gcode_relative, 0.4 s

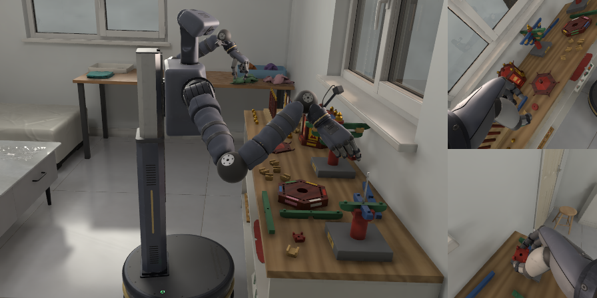R 517 -534 260, 60 5 -80, 8 -100 0, 16, tips 15 24 124, 15 68 125, 7 44 66, -10 42 59, -22 40 54. L 339 399 331, 0 0 -100, -83 56 0, 21, tips 15 -22 124, 15 -72 125, 7 -44 74, -10 -40 66, -22 -39 59. Base. Camera -74 -1596 694, 16 92 -35, 99 -16 3

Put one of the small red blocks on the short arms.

T1 G91 G1 X-5.8 Y-80.6 Z15.6 A-0.2 B-0.1 C-11.4 S1.6
T1 M100 (thumb) 0.9 1.6 -0.1
T1 M100 (index) 0.5 -2.1 -0.1
T2 G91 G1 X0.0 Y0.0 Z0.0 A0.0 B0.0 C0.0 S20.4
